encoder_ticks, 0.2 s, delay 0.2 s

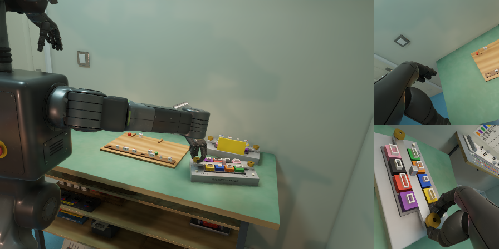R joints 73 55 -81 75 61 -112 146, 447 -491 80, 0 0 -100, -63 -78 -1, 23, tips 15 28 124, 23 67 125, 6 66 125, -10 42 58, -22 41 53. L joints 118 34 -60 106 88 -115 70, 386 124 500, 0 0 -100, -100 0 0, 96, tips 15 12 123, 21 -106 124, 4 -106 125, -13 -107 122, -28 -104 102. Torso joints 312. Base. Camera -558 -544 598, 93 10 -34, 14 -99 9
2873,2674,1128,2896,2747,775,3707,23,15,28,124,23,67,125,6,66,125,-10,42,58,-22,41,53,3387,2430,1364,3257,3045,737,2842,96,15,12,123,21,-106,124,4,-106,125,-13,-107,122,-28,-104,102,312,0,0,2048

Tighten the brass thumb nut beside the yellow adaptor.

2877,2640,1136,2810,2795,745,3797,27,15,25,124,24,69,125,6,68,125,-10,43,56,-22,41,51,3384,2431,1363,3261,3045,738,2844,96,15,12,123,21,-106,124,4,-106,125,-13,-107,122,-28,-104,102,313,0,0,2048
